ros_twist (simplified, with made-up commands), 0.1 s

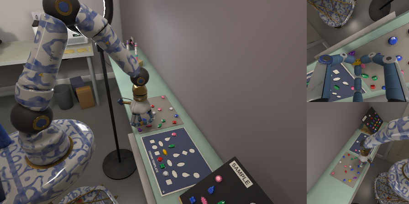R 427 -81 869, -1 0 -100, 99 12 -1, 16, tips 0 -16 133, 14 8 132, -14 8 133. Base. Camera 43 -568 1467, 55 58 -60, 73 -68 1

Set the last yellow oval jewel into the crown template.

twist: {linear: {x: -0.040, y: -0.208, z: 0.015}, angular: {x: 0.01, y: 0.00, z: 0.34}}
gripper: {position: 0.001}
thumb: {thumb_x: 0.000, thumb_y: 0.000, thumb_z: 0.000}
index: {index_x: 0.000, index_y: 0.000, index_z: 0.000}
middle: {middle_x: 0.000, middle_y: 0.000, middle_z: 0.000}
cmd_vel: {linear: {x: 0.000, y: 0.000}, angular: {z: 0.00}}
